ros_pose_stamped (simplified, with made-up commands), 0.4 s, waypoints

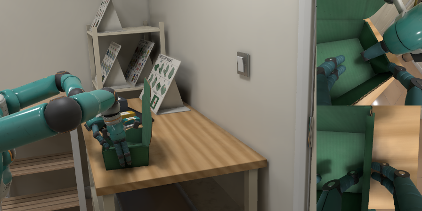R 547 -103 29, 18 2 -98, 1 -100 -2, 13, tips 0 -19 145, 12 11 146, -12 11 146. L 515 -47 72, 43 -60 -67, -55 -76 34, 87, tips 0 47 145, 12 -58 147, -12 -58 146. Base. Camera 389 -1341 539, 22 94 -25, 97 -24 -6
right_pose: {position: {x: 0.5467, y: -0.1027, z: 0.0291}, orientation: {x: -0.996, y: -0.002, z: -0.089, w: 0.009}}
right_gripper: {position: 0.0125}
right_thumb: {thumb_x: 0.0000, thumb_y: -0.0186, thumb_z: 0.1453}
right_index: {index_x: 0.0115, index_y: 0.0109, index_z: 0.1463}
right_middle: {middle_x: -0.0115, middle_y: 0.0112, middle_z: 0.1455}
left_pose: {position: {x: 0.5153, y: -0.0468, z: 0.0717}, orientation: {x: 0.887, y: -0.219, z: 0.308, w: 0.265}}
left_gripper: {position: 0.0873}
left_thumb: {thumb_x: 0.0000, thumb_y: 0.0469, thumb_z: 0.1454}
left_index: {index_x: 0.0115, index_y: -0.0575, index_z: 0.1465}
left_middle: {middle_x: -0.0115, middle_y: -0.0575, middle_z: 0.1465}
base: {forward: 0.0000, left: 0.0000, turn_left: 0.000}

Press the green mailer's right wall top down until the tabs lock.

right_pose: {position: {x: 0.5470, y: -0.1038, z: 0.0283}, orientation: {x: -0.996, y: -0.002, z: -0.087, w: 0.007}}
right_gripper: {position: 0.0075}
right_thumb: {thumb_x: 0.0000, thumb_y: -0.0154, thumb_z: 0.1443}
right_index: {index_x: 0.0115, index_y: 0.0091, index_z: 0.1456}
right_middle: {middle_x: -0.0115, middle_y: 0.0104, middle_z: 0.1456}
left_pose: {position: {x: 0.5134, y: -0.0412, z: 0.0946}, orientation: {x: 0.892, y: -0.227, z: 0.312, w: 0.238}}
left_gripper: {position: 0.0832}
left_thumb: {thumb_x: 0.0000, thumb_y: 0.0486, thumb_z: 0.1456}
left_middle: {middle_x: -0.0115, middle_y: -0.0582, middle_z: 0.1463}
base: {forward: 0.0000, left: 0.0001, turn_left: 0.000}
